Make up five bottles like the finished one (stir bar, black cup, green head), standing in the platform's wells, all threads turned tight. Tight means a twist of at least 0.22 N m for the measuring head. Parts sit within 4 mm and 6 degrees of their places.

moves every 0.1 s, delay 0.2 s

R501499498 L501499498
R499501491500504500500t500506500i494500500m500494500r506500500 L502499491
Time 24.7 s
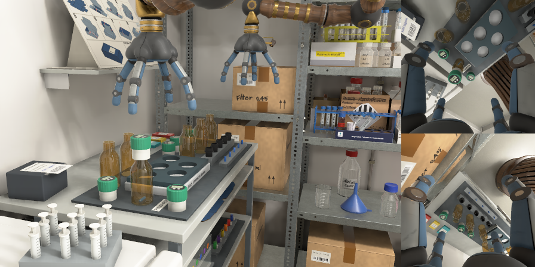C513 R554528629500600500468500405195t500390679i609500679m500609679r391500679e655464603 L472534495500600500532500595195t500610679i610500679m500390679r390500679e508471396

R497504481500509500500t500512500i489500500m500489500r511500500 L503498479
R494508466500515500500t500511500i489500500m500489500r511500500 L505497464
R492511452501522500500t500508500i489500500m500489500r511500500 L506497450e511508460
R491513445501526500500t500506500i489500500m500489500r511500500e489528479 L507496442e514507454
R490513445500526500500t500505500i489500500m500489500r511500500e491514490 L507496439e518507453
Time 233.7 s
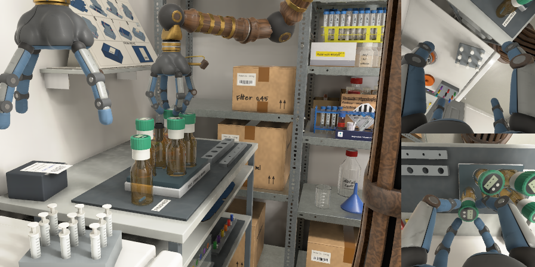C513 R481546546499600501421500438052t500463678i536501678m499536678r463501678e574476594 L439527416500600500550500586195t500610679i610500679m500390679r390500679e502464333

R501498501500448500500
R501499501499448500500t500499501i501499501m500501500
R502500500499448500500r499500500e487471514
R502500500499448500500t500499501i502500501m500502501
R502500501499449500500t500499500i501500500
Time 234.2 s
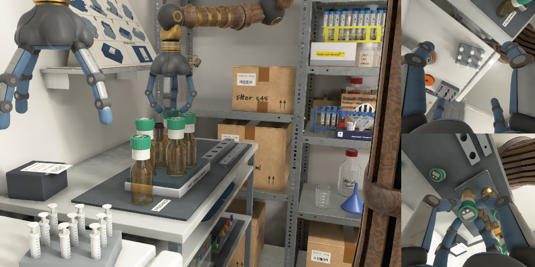C513 R481546546500600500500500400053t500463678i537500678m500536678r463501678e568463602 L439527416500600500550500586195t500610679i610500679m500390679r390500679e502464333

R501501501500456500500t500504500i495500500m500497501r504499501
R501501500500470500500t500510500i489500500m500491500r510499500
R502501500499483500500t500511500i488500500m500488500r511500500
R502502501t500501499i497500498m500496498r504500498
R503504501500509500500t500508494i487500492m501486492r514500492
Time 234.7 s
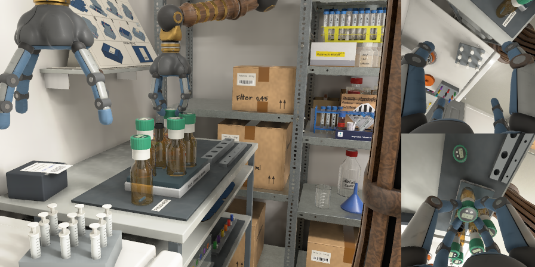C513 R480546546500600500571500430046t500467680i532500680m499533680r466500680e562450606 L439527416500600500550500586195t500610679i610500679m500390679r390500679e502464333

R503506501500530500500t500516490i477500486m501476486r525500486e505516494
R502505501500546500500t500518490i474501485m500474485r527500485e509523491
R502503500500552500500i475501487m499475487r525500487e511527489
R502503500500552500500
R502503501500553500500t500517492
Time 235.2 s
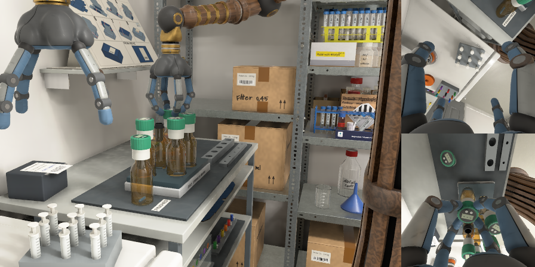C513 R480547546500600499522499403044t500468677i531499677m500531677r468500678e566458604 L439527416500600500550500586195t500610679i610500679m500390679r390500679e502464333

R503503501500555500500r525499487
R503503500500555499500
R503503500500555499500e509528480
R502505500501555500500
R502506500501555500500
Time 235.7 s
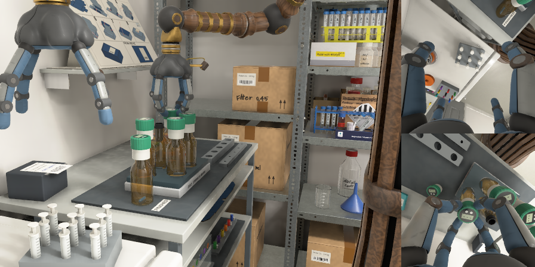C513 R480547546500600499438499422044t500468677i531499677m500531677r468500677e572471597 L439527416500600500550500586195t500610679i610500679m500390679r390500679e502464333

R503507500500555499500
R503508501500554499500e508528471
R503509500500554500500e508526471
R503509500500555500500e507526468
R504509500500555499500e506525466
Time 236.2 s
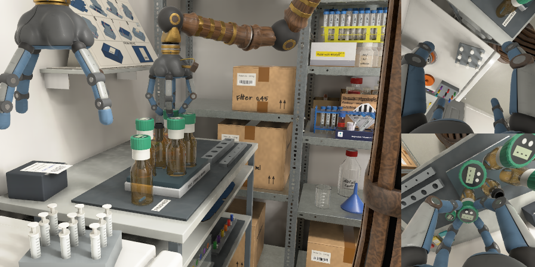C513 R480548546499600500402499521043t500468677i531499677m501531677r468500677e579489581 L439527416500600500550500586195t500610679i610500679m500390679r390500679e502464333

R504509500500555499500e504522466
R503508500501555499500e503520466
R503508500501555499500e502518467
R503508500501556499500e502516469
R503508500501553499500e501513472
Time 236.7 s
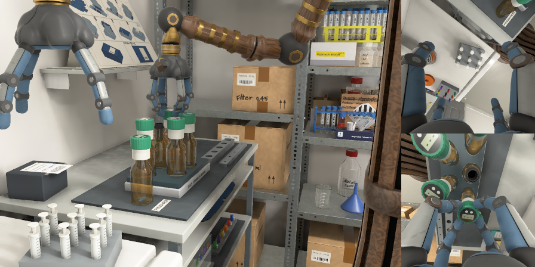C513 R480548546500600500457500590043t500468677i532497677m504531677r469502677e581498567 L439527416500600500550500586195t500610679i610500679m500390679r390500679e502464333

R503508501500543499500e501509478
R504508501500530499500e501506485
R504508500501516499500e500503492
R504508500501507499500
hold
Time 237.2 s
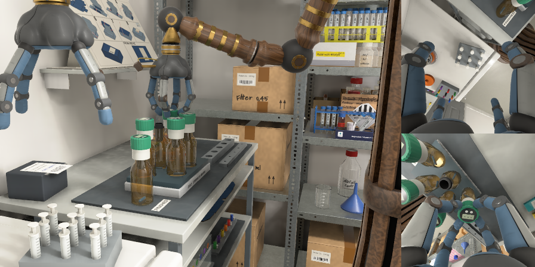C513 R480548546499600500528500596043t500468677i533496677m505531677r470503677e581504556 L439527416500600500550500586195t500610679i610500679m500390679r390500679e502464333

R503508501
R503507501t500511495i482502492m497484493r516498493
R503504500500500499500t500503499i495501499m499496499r504500499
R503502500500498499500t500499500i501500500m500501500r499500500
R503500501t500499500i501500500m500501500r499500500
R503499501t500498500i501500500m500501500r498500500
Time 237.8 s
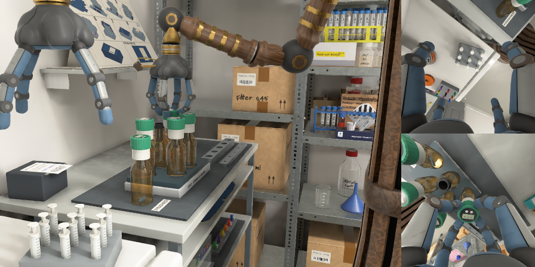C513 R480548546499600500529500596044t500467677i534497678m505531677r469503677e582504555 L439527416500600500550500586195t500610679i610500679m500390679r390500679e502464333

R503497500i501500500m500501500
R503497500r499500499
hold
R502499501
hold
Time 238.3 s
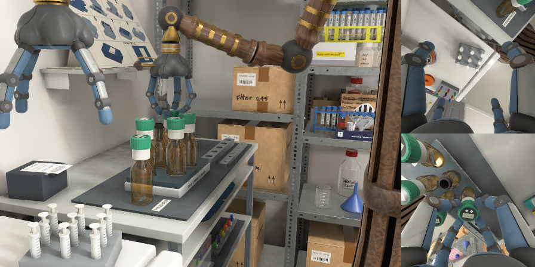C513 R481547546500600500528500596049t500465678i536497678m505534678r467503677e581504555 L439527416500600500550500586195t500610679i610500679m500390679r390500679e502464333

hold
hold
R502489501500498500500
R502479503500493500500t500498500i501500500m500502500r498500501
R500477509500476500500e491487524
R499483517500459500500t500497500i503501500m498504500r496499501e493482535
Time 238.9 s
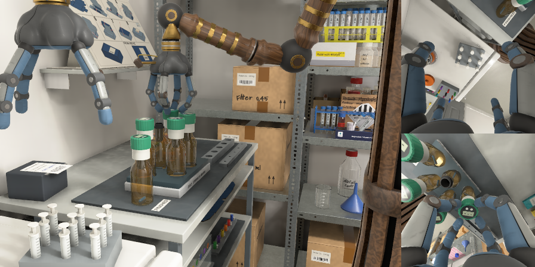C513 R481544547500600500526500597049t500465678i537497678m505534677r467503676e581503556 L439527416500600500550500586195t500610679i610500679m500390679r390500679e502464333

R500491528500452500500t500497501i503502500m497504501r495498501e498480538
R501499534499452499500i503503500m496504501r495498501e501480538
R501507536499453499500t500498501m497503501e503479537
R501512535499453500500i501501501r498499501e505479534
R500516533500453500500e505479531
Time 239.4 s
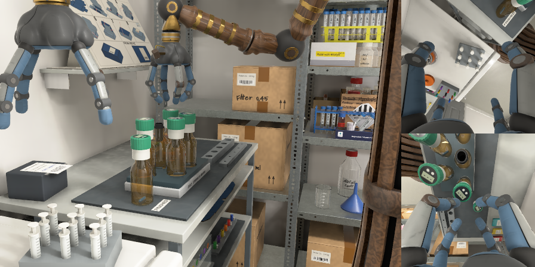C513 R480539561500600501442500582059t500460679i540499678m501539678r461501678e580493576 L439527416500600500550500586195t500610679i610500679m500390679r390500679e502464333

R499521529500454500500e502480528
R499525526500454500500e500480524
R498529522499454501500e498482520
R497532518499454501500e495483516
R497534515500454501500e492485512
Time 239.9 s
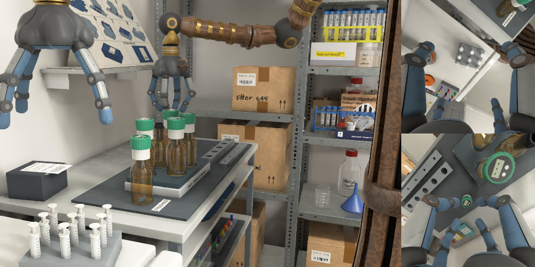C513 R478552576500600500400500507060t500460679i541500679m500540678r459500679e582482591 L439527416500600500550500586195t500610679i610500679m500390679r390500679e502464333

R497535512500454501500e489487509
R497535511500456500500e487489506
R497528509500464501500e487492503
R498520507500474501500
R500510503500486501500
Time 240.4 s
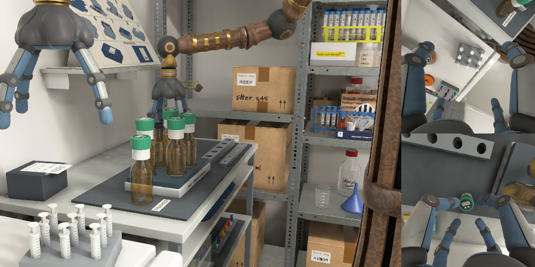C513 R476571583500600500427500432060t500460679i541500679m500540678r459500679e576475595 L439527416500600500550500586195t500610679i610500679m500390679r390500679e502464333

R502503501
hold
R502499500500500500500
hold
hold
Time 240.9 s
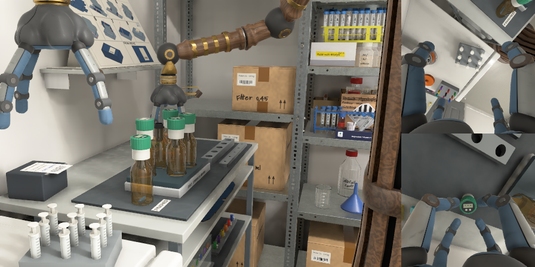C513 R475574584500600500436500423060t500460679i541500679m500540678r459500679e576475595 L439527416500600500550500586195t500610679i610500679m500390679r390500679e502464333

R501502500
R501510500
R501519500t500503500i496500500m500498500r502500500
R501522500t500508500i491500500m500492500r508500500
R501519500t500512500i487500500m500489500r512500500
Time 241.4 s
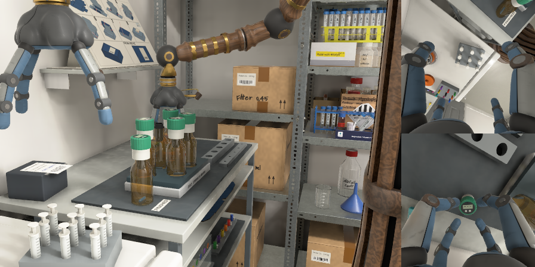C513 R475577584500600500436500423060t500460679i541500679m500540679r459500679e575475595 L439527416500600500550500586195t500610679i610500679m500390679r390500679e502464333

R502511500t500512500i487500499m500489500r512500500
Rt500501500i498500499m500499500r504500500
Rt500508495i488500493m500489494r511500494
R501502500t500515491i477500488m500478488r522500488
Rt500521489i470500483m500470484r529500483
